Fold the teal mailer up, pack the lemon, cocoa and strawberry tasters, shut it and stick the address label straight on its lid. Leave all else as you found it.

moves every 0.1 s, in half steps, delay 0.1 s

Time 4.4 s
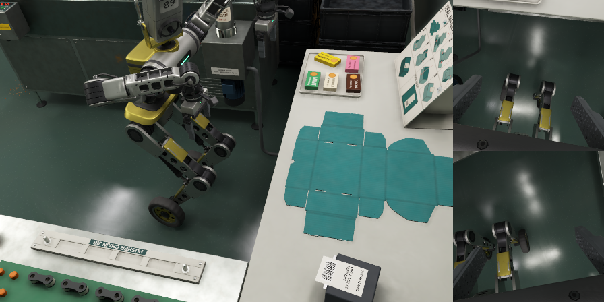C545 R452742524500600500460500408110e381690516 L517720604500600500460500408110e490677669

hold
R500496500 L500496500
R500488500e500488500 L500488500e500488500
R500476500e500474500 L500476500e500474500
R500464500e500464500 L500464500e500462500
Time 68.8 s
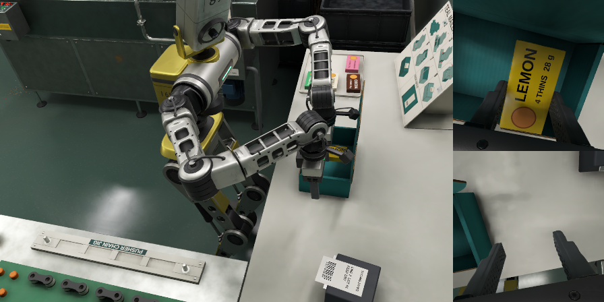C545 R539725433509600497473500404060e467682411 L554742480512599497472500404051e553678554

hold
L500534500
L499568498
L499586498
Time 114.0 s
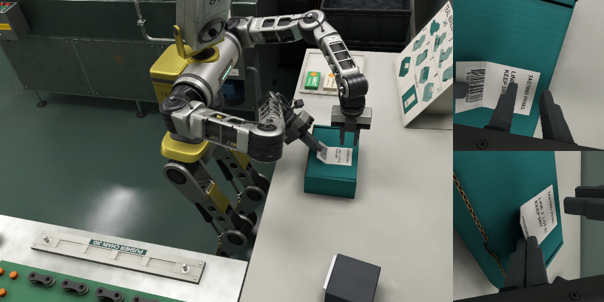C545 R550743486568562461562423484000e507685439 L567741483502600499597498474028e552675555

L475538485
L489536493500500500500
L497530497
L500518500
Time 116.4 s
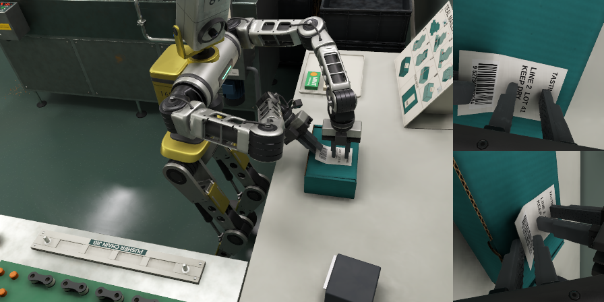C545 R548743487568563462562423484013e507686440 L565747482503600499597497475028e552678552

R471498515
R475496514e510488514
R485496506e507482508
Re502492506
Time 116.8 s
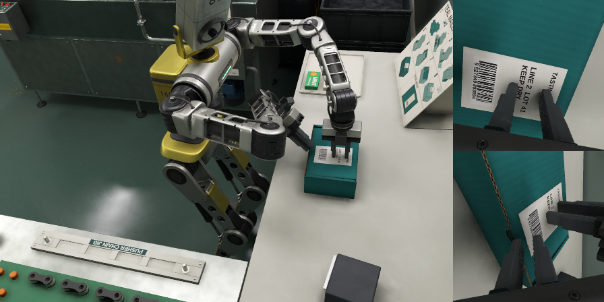C545 R542743490568563462562423484013e509684443 L565747482503600499597497475028e552678552

R500502500501500502500
hold
hold
R488494466509498516540 L502498501
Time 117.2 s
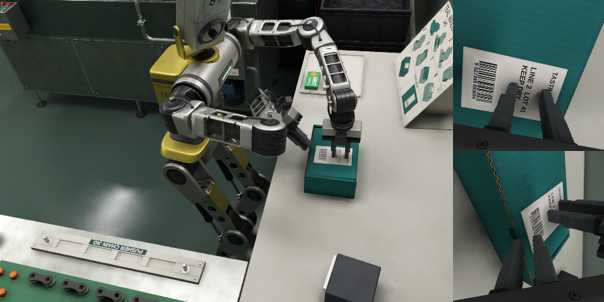C545 R541743490567563462563424484013e509684443 L565747482503600499597497475028e552679552

R473488431517496535540 L499486502500500500500
R460482408522496548540 L482478503498500494500
R455476403526496553514 L463478509497500490500
R457476412527494548500 L456494513497500490500
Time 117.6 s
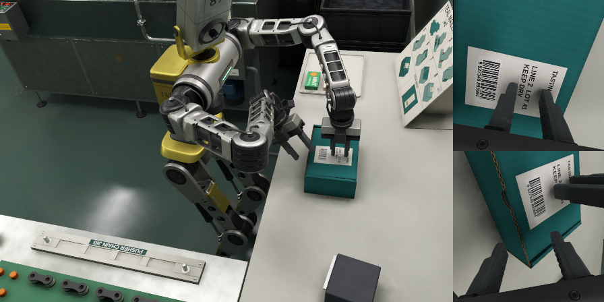C545 R535740475548584473581446477060e484679420 L562744483506600498597494475028e552675555

R464480427522494539500 L458510512498500494500
R479488458513498523500e446494479 L473518508
L492516502
L500516500500500500500
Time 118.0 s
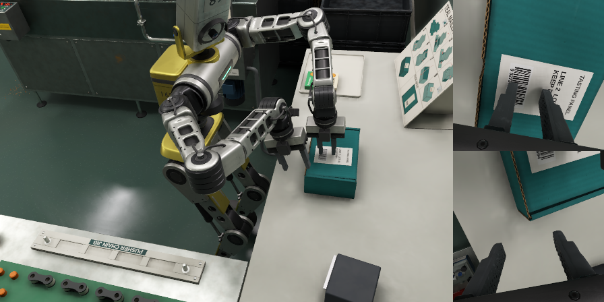C545 R529736462528595487592470473060e470678413 L555746485509600497596490475028e553673556

L502514499
L500508500
R499502498 L500508500
hold
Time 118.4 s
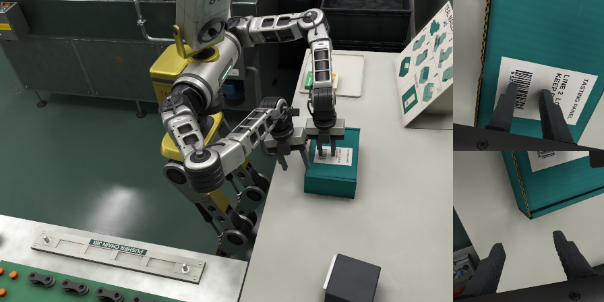C545 R529736462527595486592470473060e470678413 L555747485509600497596490475028e553674556

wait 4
R501502498
hold
hold
hold
L502474501498500501540
L508438506493500504540
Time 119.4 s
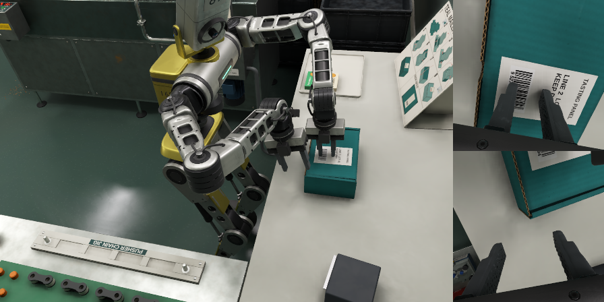C545 R529736462527595486592470473060e470678413 L555747485509600497596490475028e553673557

R500498500498500501500 L522406517477502513537
L533396528464502521500
R501500502 L538402530461502522500
L530420524468502518500
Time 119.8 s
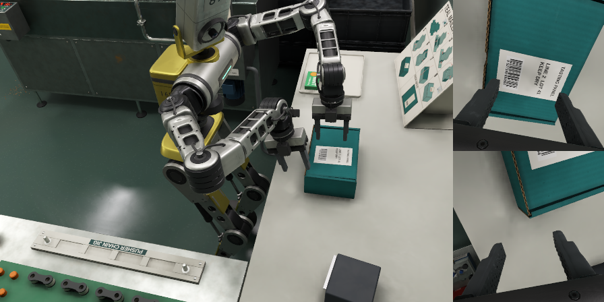C545 R529736462527595485592470474060e470678413 L560727489498598478597496476070e557669576

L517456514483502511500
L506486505
hold
hold
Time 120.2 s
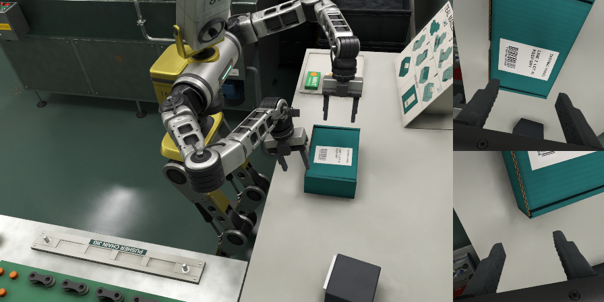C545 R529736462527595485592470474060e470678413 L563719492491594467597500474070e558670581

R491482478
R482462453
R475448436
R473444431
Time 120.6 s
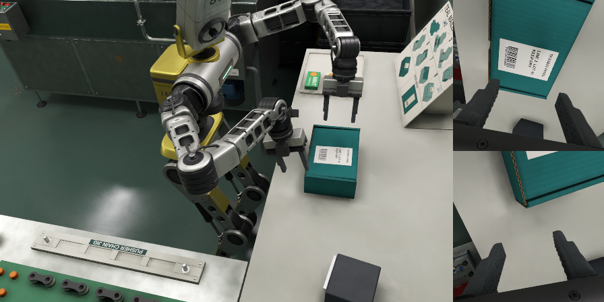C545 R525729454527595486592470474060e460678410 L563718492491594467597500475070e558670581

R474448435
R480456446
R488474468
hold
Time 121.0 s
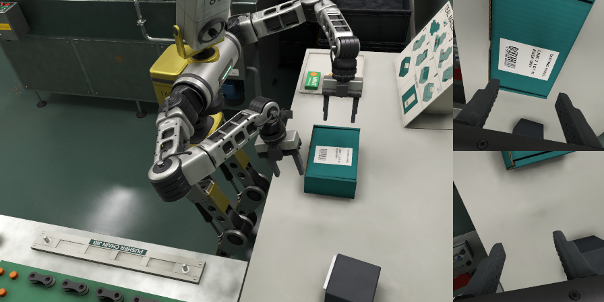C545 R521720443527595486592470474060e448679409 L563719492491594467597500475070e558670581

R500500500500500500500
hold
hold
hold
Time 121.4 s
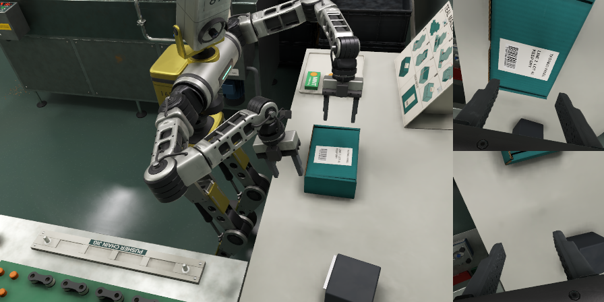C545 R521720442527595486592470474060e448679409 L563719492491594467597500475070e558670581

hold
hold
hold
hold
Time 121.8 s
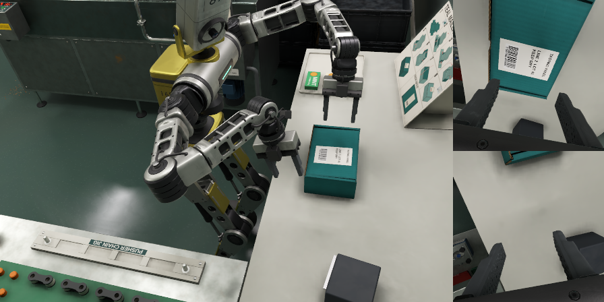C545 R521720442527595486592470474060e448679409 L563719492491594467597500475070e558670581

done
